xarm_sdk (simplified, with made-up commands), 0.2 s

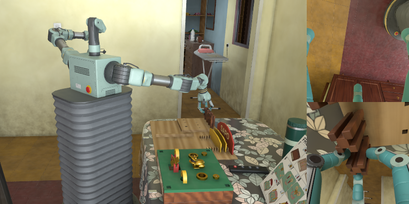R 712 -333 99, 32 -6 -95, -3 100 -7, 31, tips 0 -23 147, 20 12 147, -20 12 147. L 361 503 338, 0 0 -100, 0 -100 0, 142, tips 0 82 147, 71 -41 147, -71 -41 147. Base. Camera -886 -1298 737, 70 65 -30, 68 -73 1
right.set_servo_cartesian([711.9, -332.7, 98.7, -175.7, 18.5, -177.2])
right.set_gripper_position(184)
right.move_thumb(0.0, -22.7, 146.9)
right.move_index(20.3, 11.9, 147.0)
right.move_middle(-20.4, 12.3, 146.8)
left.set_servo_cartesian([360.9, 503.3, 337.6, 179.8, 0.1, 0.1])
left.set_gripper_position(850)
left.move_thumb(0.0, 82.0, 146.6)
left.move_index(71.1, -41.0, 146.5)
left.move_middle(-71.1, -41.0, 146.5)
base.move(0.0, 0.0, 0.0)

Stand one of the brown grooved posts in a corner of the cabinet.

right.set_servo_cartesian([712.7, -333.0, 104.2, -176.2, 18.4, -177.3])
right.set_gripper_position(82)
right.move_thumb(0.0, -6.7, 138.9)
right.move_index(1.3, 0.9, 136.0)
right.move_middle(-1.4, 1.3, 135.8)
left.set_servo_cartesian([361.2, 503.3, 337.6, 179.9, 0.1, 0.1])
